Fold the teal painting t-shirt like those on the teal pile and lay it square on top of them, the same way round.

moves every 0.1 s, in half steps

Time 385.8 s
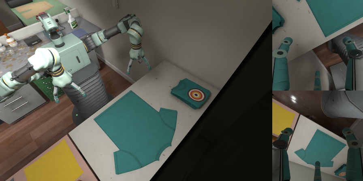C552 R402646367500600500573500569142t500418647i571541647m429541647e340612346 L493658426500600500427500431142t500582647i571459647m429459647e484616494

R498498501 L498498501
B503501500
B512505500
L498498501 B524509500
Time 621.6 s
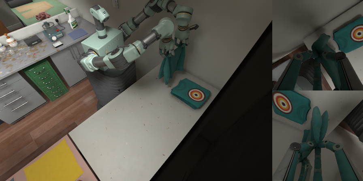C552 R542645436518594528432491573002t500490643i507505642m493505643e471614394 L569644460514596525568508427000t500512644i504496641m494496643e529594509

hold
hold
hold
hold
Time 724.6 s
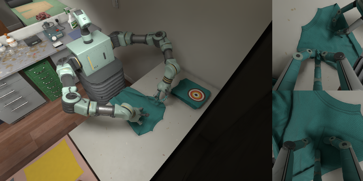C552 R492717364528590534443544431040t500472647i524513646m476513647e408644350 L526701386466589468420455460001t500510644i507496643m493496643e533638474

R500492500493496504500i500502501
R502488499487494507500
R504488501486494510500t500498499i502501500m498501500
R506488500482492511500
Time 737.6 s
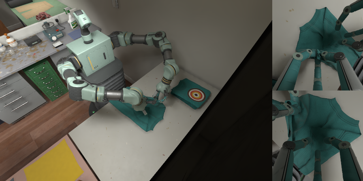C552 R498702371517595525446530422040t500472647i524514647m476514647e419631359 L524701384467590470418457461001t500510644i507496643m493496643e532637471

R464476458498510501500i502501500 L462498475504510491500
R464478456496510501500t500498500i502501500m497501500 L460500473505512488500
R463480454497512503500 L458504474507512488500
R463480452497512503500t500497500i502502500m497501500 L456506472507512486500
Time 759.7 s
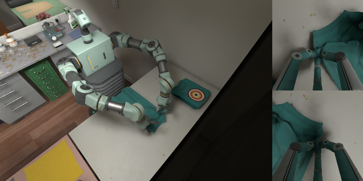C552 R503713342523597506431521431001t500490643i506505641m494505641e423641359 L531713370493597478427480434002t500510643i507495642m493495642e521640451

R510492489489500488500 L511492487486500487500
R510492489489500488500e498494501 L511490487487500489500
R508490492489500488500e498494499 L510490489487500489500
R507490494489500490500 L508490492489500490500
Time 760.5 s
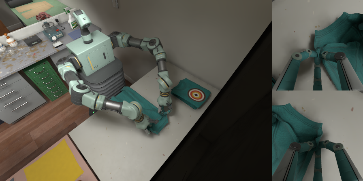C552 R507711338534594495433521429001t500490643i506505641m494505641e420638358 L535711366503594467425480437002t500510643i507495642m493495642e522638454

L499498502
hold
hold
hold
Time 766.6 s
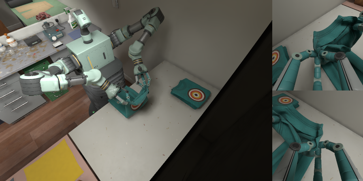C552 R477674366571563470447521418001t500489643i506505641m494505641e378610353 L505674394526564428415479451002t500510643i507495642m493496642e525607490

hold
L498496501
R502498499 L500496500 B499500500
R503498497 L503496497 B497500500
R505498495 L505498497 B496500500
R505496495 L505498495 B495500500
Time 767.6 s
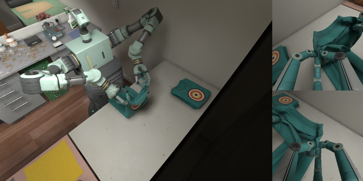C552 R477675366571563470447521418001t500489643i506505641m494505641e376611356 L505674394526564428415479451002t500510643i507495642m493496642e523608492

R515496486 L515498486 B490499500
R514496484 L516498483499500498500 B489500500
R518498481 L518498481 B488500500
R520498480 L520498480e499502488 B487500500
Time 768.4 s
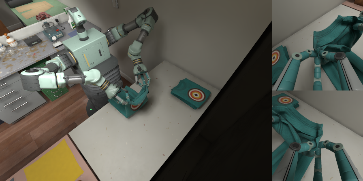C552 R477674366571563470447521418001t500489643i506505641m494505641e372613362 L505674394526564428415480451002t500510643i507495642m493496642e516609496

R527498476e521502503 L526498474 B484499500
R526498474 L526498473 B483500500
R526496474 L528496474 B483499500
R525498471 L528496472 B482500500
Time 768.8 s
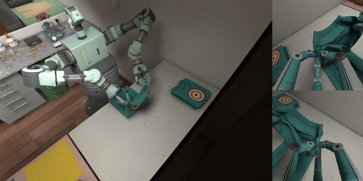C552 R477674366571563470447521418001t500489643i506505641m494505641e370613367 L505674394526564428415480451002t500510643i507495642m493496642e512610498

R525498471 L528496472 B482499500
R527498470 L527496470 B482499500
R530496471 L527498470 B482499500
R529496470 L529498470e495506474 B481500500
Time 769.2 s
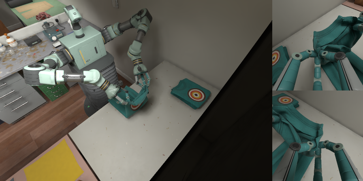C552 R477674366571563470447521418001t500489643i506505641m494505641e369615372 L505674394526564428415480451002t500510643i507495642m493496642e507612501

R529498470 L529498470 B481500500
R528498472 L530496471 B481499500
R528496472 L528496472 B481499500
R529498470 L527498470 B481499500
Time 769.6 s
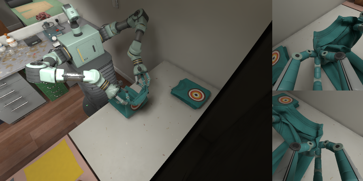C552 R477674366571564470447521418001t500489643i506505641m494505641e367616378 L505674394526564428415480451002t500510643i507495642m493496642e500613502

R529496470e533508506 L527496470 B482500500
R528496472 L528496472 B482500500
R527496470 L528498472 B483500500
R526496474 L526498474 B483499500
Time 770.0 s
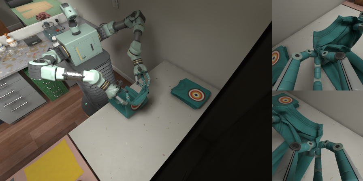C552 R477674366571563470447521418001t500489643i506505641m494505641e367617384 L505674394526564428415480451002t500510643i507495642m493496642e495615504

R524496473 L526496473 B483499501
R524498473 L526498473 B483499500
R522496475 L522496475 B484500500
R523496477 L521496478 B485500500
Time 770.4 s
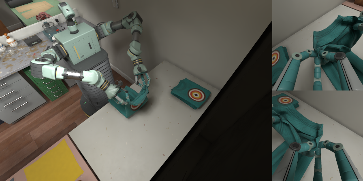C552 R477674366571563470447521418001t500489643i506505641m494505641e366619389 L505674394526564428415480451002t500510643i507495642m493496642e490617505

R523498477 L524498479 B486500500
R522498480 L522496480 B487499500
R520498480 L519498478 B488499500
R516498481 L516498481 B488500500
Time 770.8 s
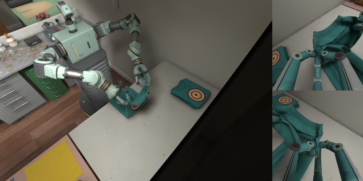C552 R477674365571564470447521418001t500489643i506505641m494505641e366622393 L505674393526564428415480451002t500510643i507495642m493496642e485620505

R514498484 L516496483 B489500500
R513496488 L515496488 B490500500
R514496490 L513496488 B491499500
R511498487 L509498487 B492500500
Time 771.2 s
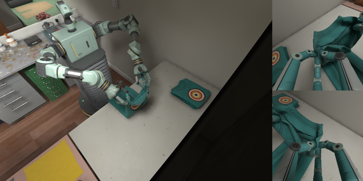C552 R477674366571564470447521418001t500489643i506505641m494505641e366624397 L505674393526564428415480451002t500510643i507495642m493496642e482622505

R510498489 L508498490 B493500500
R506496492 L506498492 B494500500
R507498496 L507498496 B495500500
R503498497 L505496497 B496500500
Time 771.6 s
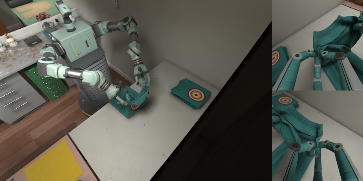C552 R477674365571563470447521418001t500489643i506505641m494505641e366626399 L505674393526564428415480451002t500510643i507495642m493496642e480624505

R501498498 L501496498
L500498500
hold
R499498502
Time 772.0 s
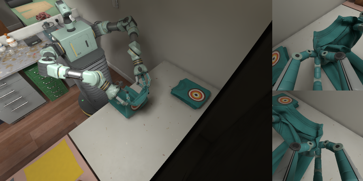C552 R477675365571563470447521418001t500489643i506505641m494505641e367627399 L506674393526564428415480451002t500510643i507495642m493496642e479624505

hold
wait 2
R497498503 L497498503
hold
R495500503 L495500503
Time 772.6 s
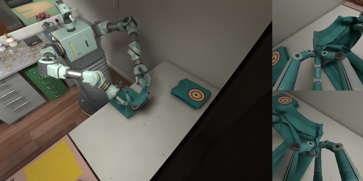C552 R477675365571563470447521418001t500489643i506505641m494505641e367627399 L506674393526564428415480451002t500510643i507495642m493496642e480624505

R490502509 L490502509
R485504514 L486506516
R482508519499498498500 L483508521498502501500
R479510524 L481510524
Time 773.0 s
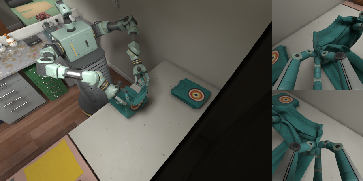C552 R475676367572563470447521418001t500489643i506505641m494505641e365626399 L504676395526564427415480452002t500510643i507495642m493496642e480623507

R478514525 L479512524
R476514525502498499500 L475514523
R474516527 L474516526500502500500
R472518528 L472518528499502502500
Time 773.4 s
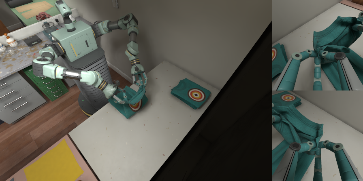C552 R472679371572563471448522417001t500489643i506505641m494505641e361625397 L500679399525563427414479453002t500510643i507495642m493496642e481622510

R471520530501498498500 L473520530
R469524533 L471524532499502502500
R467526533 L469526533
R467530533502498499500 L467530533
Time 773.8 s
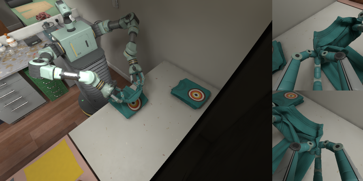C552 R467683376573562472449523417001t500489643i506505641m494505641e356625395 L495683404524563426414478454002t500510643i507495642m493496642e484623514

R468534535 L466534536501502502500
R466538536502498501500 L466538536
R466540536 L466540536
R465540534502500501500e484522488 L465542534501502504500e513524511
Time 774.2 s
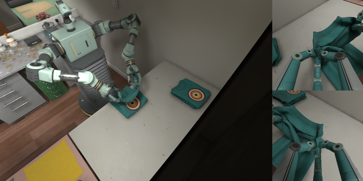C552 R461690382573563474450524417001t500489643i506505641m494505641e352628393 L490690410523563426414477454002t500510643i507495642m493496642e487626518

R465542534502500501500e487526489 L465542534
R467542533504500501500e487526489 L467542533
R467544533502498501500 L467542533503500503500
R471540530502498501500 L471538530
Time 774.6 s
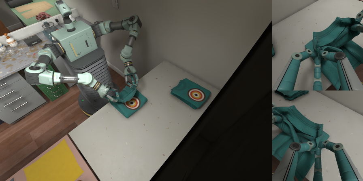C552 R456698387573564475450525417001t500489643i506505641m494505641e349632391 L484697415521565427414476454002t500510643i507495642m493496642e489630521

R472536528503498503500 L472536528503500503500
R476534525 L474536527
R478530525505500503500 L478532525503502503500
R479528522 L479528522
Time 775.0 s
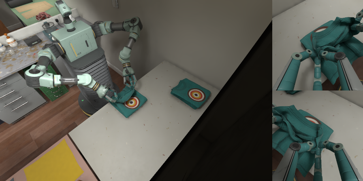C552 R452704391572566477450526417001t500489643i506505641m494505641e347637389 L480704419519566428415475454002t500510643i507495642m493496642e491635522

R481526522504500501500 L482524519501502504500
R482522519502498501500 L480522520501500504500
R482520517502498501500 L484520517
R483518515 L484518517502500501500
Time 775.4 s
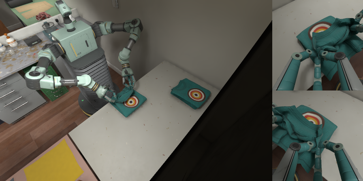C552 R449708394571567479450527418001t500489643i506505641m494505641e345640388 L477708422518567428415474454002t500510643i507495642m493496642e492638523

R485516514502500501500 L487516514502502501500
R487514514 L487514514
R489512513502500501500 L488512511e499504496
R490510511 L490510511501500502500e499504496
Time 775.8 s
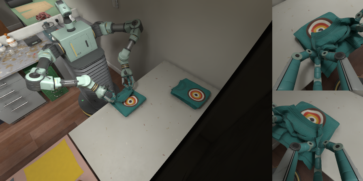C552 R447711396571567479450528418001t500489643i506505641m494505641e344642388 L476711424517568428415474455002t500510643i507495642m493496642e492639524

hold
hold
hold
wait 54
R502492499 L502492499
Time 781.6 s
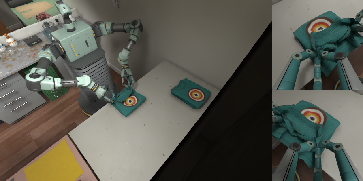C552 R446711396571568480450528418001t500489643i506505641m494505641e344643387 L475711424517568429415473455002t500510643i507495642m493496642e492639524

R507486494 L505486495499500498500
R510480491498500499500e509484504 L508480492
R512476489497500497500 L510476489497500497500
R513474488 L513474488497500497500
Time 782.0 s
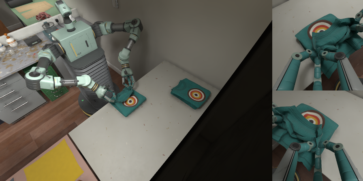C552 R448709395572567479450527418001t500489643i506505641m494505641e345641388 L477708423517567428415474455002t500510643i507495642m493496642e492638523

R515470486497500497500 L515472486497500497500
R517468485496500499500 L518468483497498497500
R518466483495502497500 L518466481497498497500
R522464480 L519462478497498497500
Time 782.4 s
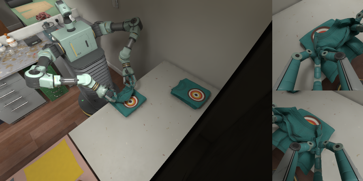C552 R451704392572565477450526417001t500489643i506505641m494505641e346638389 L480704420519566427415475455002t500510643i507495642m493496642e491635523

R525460477497502497500 L523460477
R528454474496502499500 L526454473499500496500
R530452471 L530452471499498496500
R533450469e530460519 L533450467e481464476
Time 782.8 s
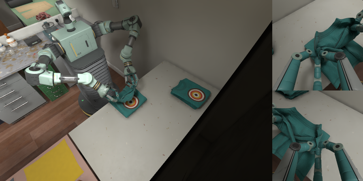C552 R457697387572565475449525417001t500489643i506505641m494505641e348633390 L485696415521565427414476454002t500510643i507495642m493496642e489631521

R535450466498502501500 L535450466499498498500
R536448464 L538450463501498498500
R538450463498502501500 L538450463501498498500
R538452463499502502500 L538452463501496498500
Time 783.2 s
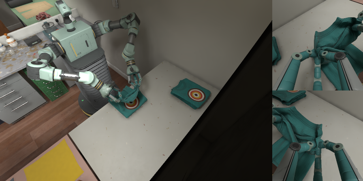C552 R463689380572565474449524418001t500489643i506505641m494505641e353627394 L492688408522565428415477453002t500510643i507495642m493496642e486624517

R538456463499504502500 L538454463e481490468
R538458465499504502500 L536458464502498499500e487506468
R536464466499504502500 L536462466504498499500e489514468
R535466468 L533470467e488518464
